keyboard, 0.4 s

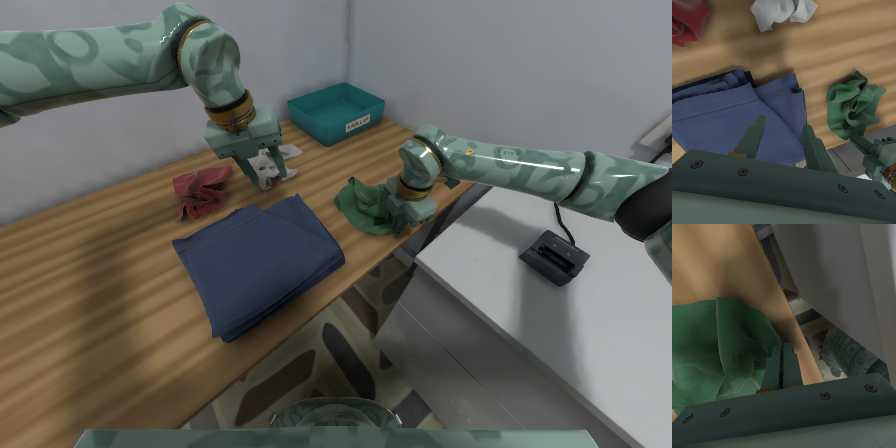R 152 437 336, -1 100 3, 44 3 -90, 2. L -137 295 360, 15 98 9, 97 -17 17, 49. Base. Head 0 52. Camera 1245, 0 79 62, 100 0 0

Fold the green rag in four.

R> a12 r75 w22 i3 e3 j4 x1
